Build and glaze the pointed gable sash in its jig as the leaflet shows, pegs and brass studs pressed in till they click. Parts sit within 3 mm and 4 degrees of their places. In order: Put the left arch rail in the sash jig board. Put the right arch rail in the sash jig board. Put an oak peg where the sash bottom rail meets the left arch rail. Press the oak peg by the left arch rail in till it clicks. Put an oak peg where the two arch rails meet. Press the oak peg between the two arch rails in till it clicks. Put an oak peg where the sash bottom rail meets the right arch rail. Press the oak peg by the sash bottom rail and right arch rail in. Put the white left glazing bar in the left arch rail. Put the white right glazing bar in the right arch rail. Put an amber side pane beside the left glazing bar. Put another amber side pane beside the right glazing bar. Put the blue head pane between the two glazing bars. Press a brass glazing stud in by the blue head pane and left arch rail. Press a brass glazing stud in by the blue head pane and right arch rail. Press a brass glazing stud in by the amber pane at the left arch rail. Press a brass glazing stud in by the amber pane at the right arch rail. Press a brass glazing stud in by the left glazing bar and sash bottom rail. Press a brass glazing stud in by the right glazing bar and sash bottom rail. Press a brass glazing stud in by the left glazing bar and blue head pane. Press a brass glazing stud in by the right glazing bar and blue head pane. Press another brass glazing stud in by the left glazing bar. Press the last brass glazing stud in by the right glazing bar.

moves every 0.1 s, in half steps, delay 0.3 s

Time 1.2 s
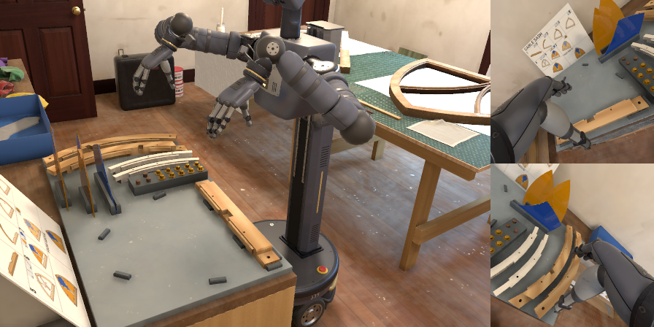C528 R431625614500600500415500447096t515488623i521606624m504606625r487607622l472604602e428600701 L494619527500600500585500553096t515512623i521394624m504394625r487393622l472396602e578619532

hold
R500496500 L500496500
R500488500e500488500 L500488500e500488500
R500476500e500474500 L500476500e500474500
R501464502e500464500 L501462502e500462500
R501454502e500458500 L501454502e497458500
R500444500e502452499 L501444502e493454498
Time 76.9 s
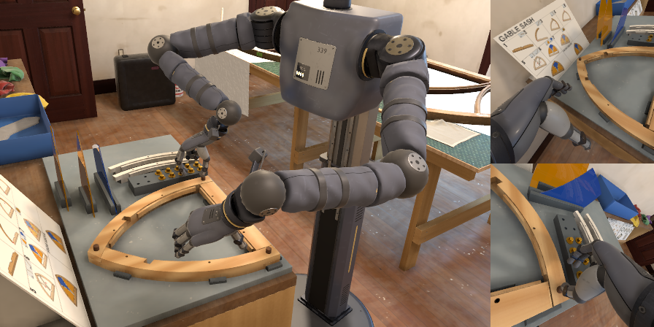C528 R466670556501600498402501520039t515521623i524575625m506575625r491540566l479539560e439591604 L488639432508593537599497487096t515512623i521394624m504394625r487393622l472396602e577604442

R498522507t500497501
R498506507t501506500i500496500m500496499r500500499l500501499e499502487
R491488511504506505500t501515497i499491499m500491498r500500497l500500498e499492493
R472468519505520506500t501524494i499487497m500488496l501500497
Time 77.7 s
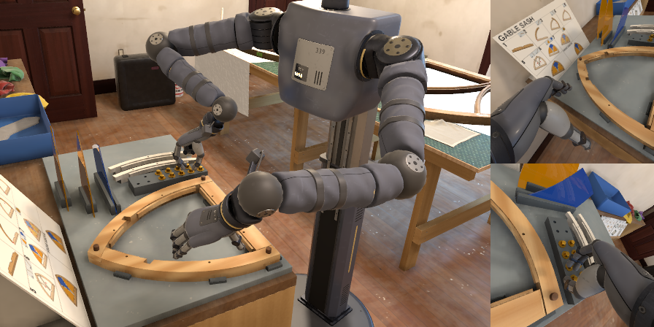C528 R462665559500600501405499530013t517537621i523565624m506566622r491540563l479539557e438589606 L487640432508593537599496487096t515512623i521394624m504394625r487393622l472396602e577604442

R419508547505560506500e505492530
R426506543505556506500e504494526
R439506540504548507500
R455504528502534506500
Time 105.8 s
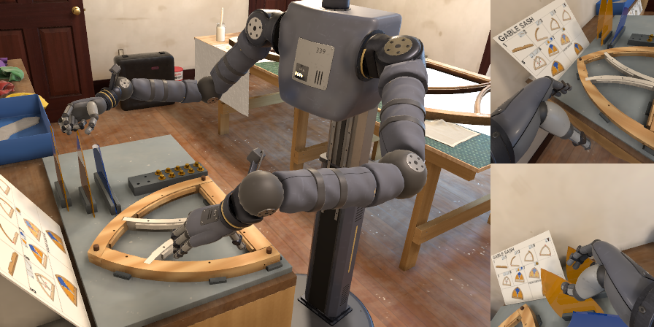C528 R387632545511541410403486481033t515522625i523571625m506571625r491540566l479539560e473631633 L487639432508593537599496487096t515512623i521394624m504394625r487393622l472396602e577604442

R523522456
R524524455
R525520465
R524516476
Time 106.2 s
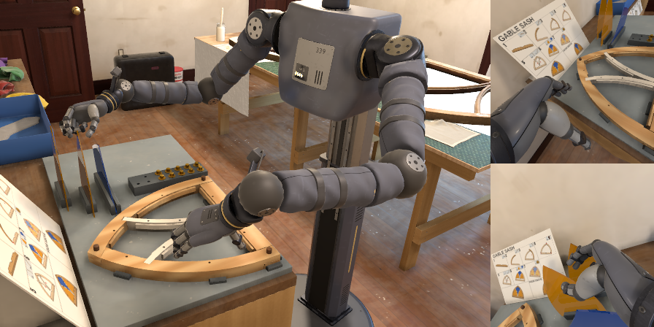C528 R389634542511541409403486482033t515522625i523571625m506571625r491540566l479539560e474633632 L487639432508593537599496487096t515512623i521394624m504394625r487393622l472396602e577604442

R516508488
hold
hold
hold
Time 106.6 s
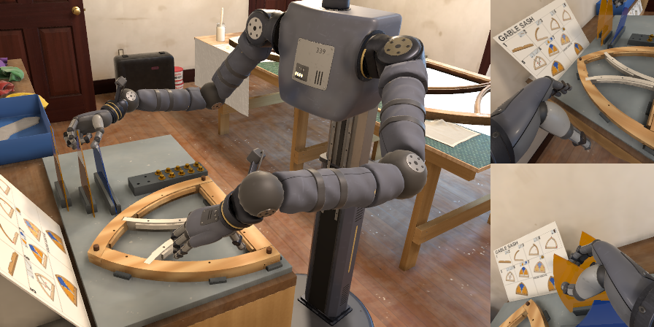C528 R394638534511541409403486482033t515522625i523571625m506571625r491540566l479539560e476636629 L487640432508593537599496487096t515512623i521394624m504394625r487393622l472396602e577604442

Rt501516500i498496500m498502500
R500500500t504529493
Rt505533489i498497500
Rt506532485
hold
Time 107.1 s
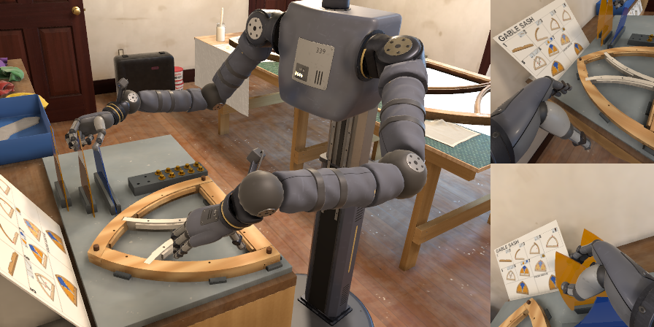C528 R395639533511541409403486482031t515525625i523570625m506571625r491540566l479539560e477636629 L487639432508593537599496487096t515512623i521394624m504394625r487393622l472396602e577604442

Rt503518489
Rt504521484i499494499
Rt504522481i499489499m500499500
Rt503520481m500497500
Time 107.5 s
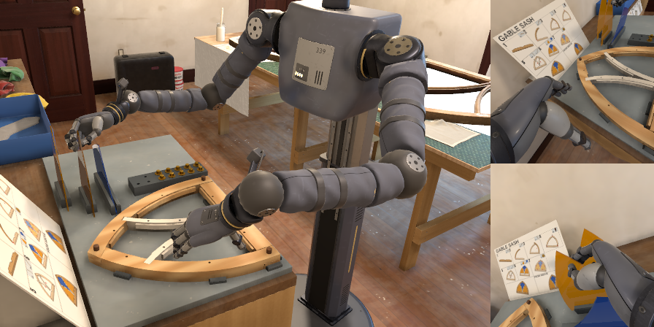C528 R395639533511541409403486482000t521560614i521571626m504573625r491540566l479539560e477636629 L487639432508593537599496487096t515512623i521394624m504394625r487393622l472396602e577604442

Rt503518483i499485498m500494500
Rt503517484m500491499
hold
hold
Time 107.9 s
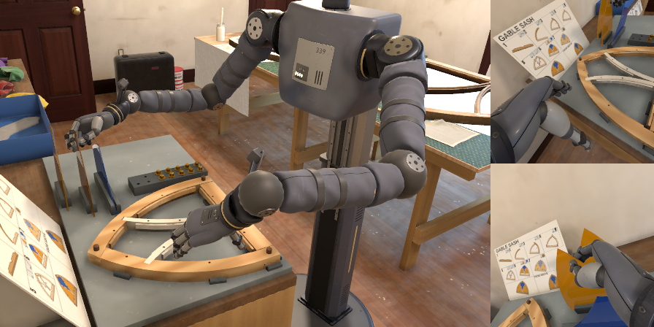C528 R395639533511541409403486482000t521566611i521575627m504575626r491540566l479539560e477636629 L487639432508593537599496487096t515512623i521394624m504394625r487393622l472396602e577604442

Rm500498499
Rm500496497
R498500501
Rm501494496
Rm501491496
Rm501489497
hold
R498496501
R498492501
R498482501
R498468501
R498454501
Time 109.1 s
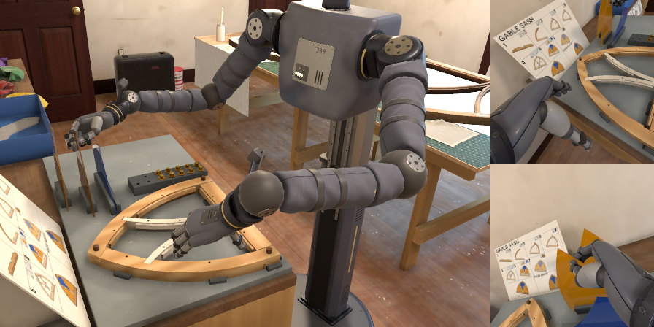C528 R395639533511541409403486482000t521566611i520575627m504574625r491540566l479539560e477636629 L487639432508593537599496487096t515512623i521394624m504394625r487393622l472396602e577604442

R503448503
R504460502
R503468500
R500480500
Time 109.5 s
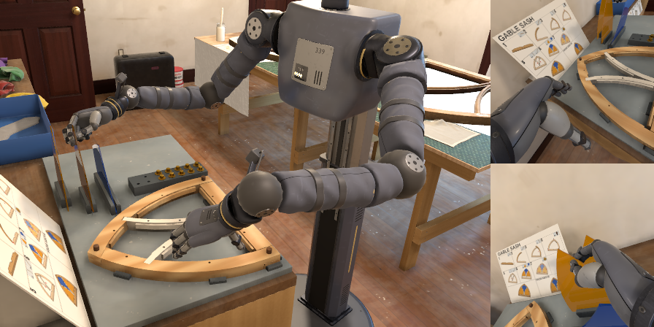C528 R394635533511540409403486482000t521566611i520574627m504574625r491540566l479539560e475635629 L487640432508593537599496487096t515512623i521394624m504394625r487393622l472396602e577604442

hold
hold
hold
hold
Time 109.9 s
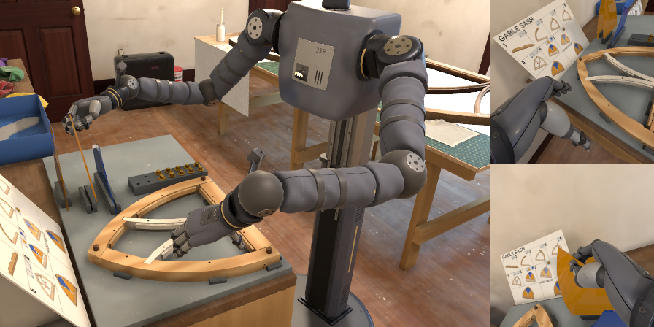C528 R395627533511541409403486482000t521566611i520575627m504573625r491540566l479539560e473633630 L487640432508593537599496487096t515512623i521394624m504394625r487393622l472396602e577604442

R504488486502498496500
R508472469503496492500
R515452450507492486500
R519442433510490481500
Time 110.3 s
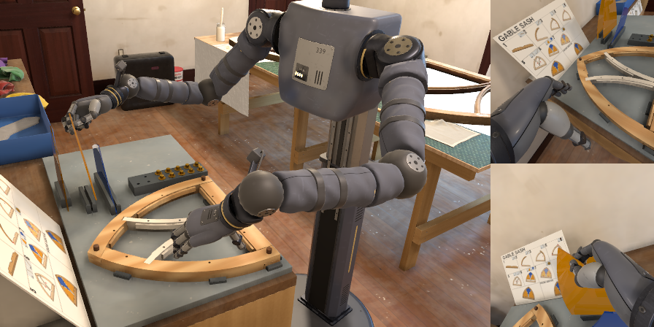C528 R395626534511541409403486482000t521566611i520575627m504573625r491540566l479539560e473633630 L487639432508593537599496487096t515512623i521394624m504394625r487393622l472396602e577604442

R523432422510490478500
R526432420512490474500
R534438417515490471500
R541448416518492469500
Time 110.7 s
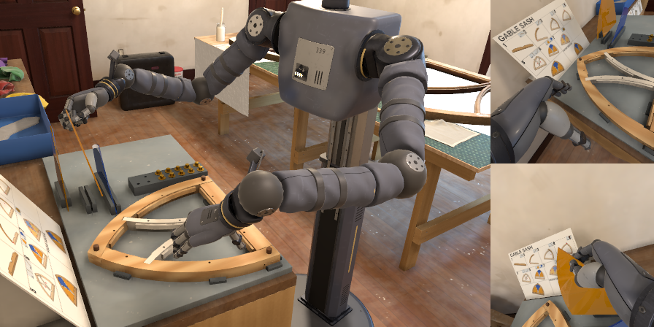C528 R398618524520543412403497476000t521566611i520575627m504573625r491540566l479539560e465629624 L487639432508593537599496487096t515512623i521394624m504394625r487393622l472396602e577604442

R554468416522496465500
R567488418527500461500
R576510426531504460500
R578526435534508460500
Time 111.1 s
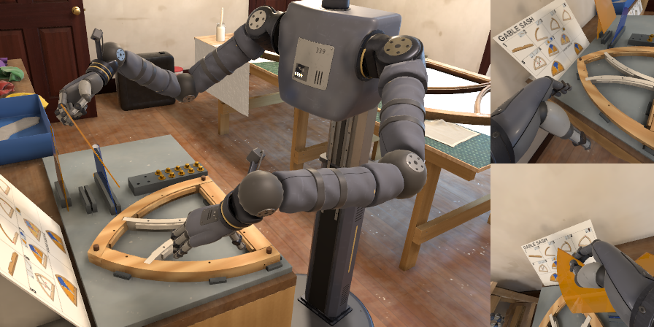C528 R405605506535546419407520470000t521566611i520575627m504573625r491540566l479539560e454621607 L487640432508593537599496487096t515512623i521394624m504394625r487393622l472396602e577604442

R579538442535510461500
R580544446535510461500m499498500
R580550449531508462500m499496500
R578556453529508464500m499494500
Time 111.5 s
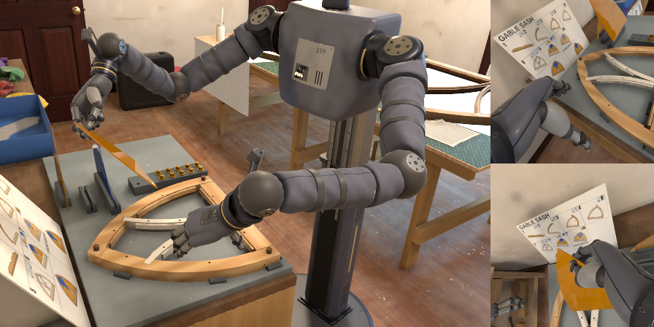C528 R421607490548551428417552481000t521566611i520575627m504574625r491540566l479539560e450615590 L487640432508593537599496487096t515512623i521394624m504394625r487393622l472396602e577604442

R577562457528508468500m500489498
R575566461525506471500m500485497
R572572467522504473500m500486497e520506472
R570578474519504476500e509502486
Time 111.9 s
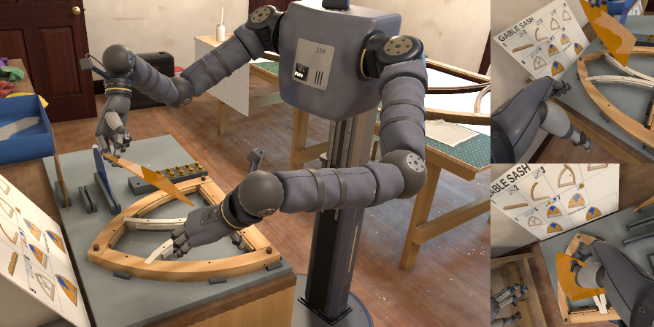C528 R436616480556552436431573499000t520567610i520575627m504578627r491540566l479539560e454615574 L487640432508593537599496487096t515512623i521394624m504394625r487393622l472396602e577604442

R561578482516502478500e506504495
R553576485511502482500e506506498
R540558489507502486500e506506498
R527538495505500490500
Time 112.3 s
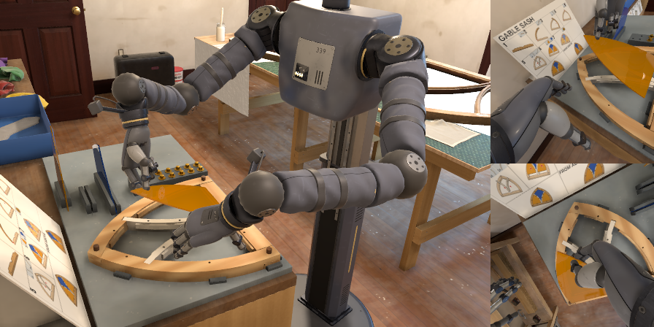C528 R454633472565550443450585517000t520567610i520575627m503577627r491540566l479539560e458616567 L487639432508593537599496487096t515512623i521394624m504394625r487393622l472396602e577604442

R514518498
hold
hold
hold
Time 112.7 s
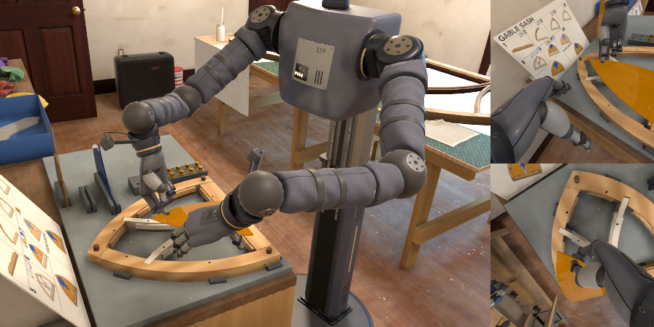C528 R463646469570546445459589523000t520567610i520575627m503577627r491540566l479539560e460618567 L487640432508593537599496487096t515512623i521394624m504394625r487393622l472396602e577604442

R498498501502500499500
R500500500
R501510502497500497500
R503522503493500495500
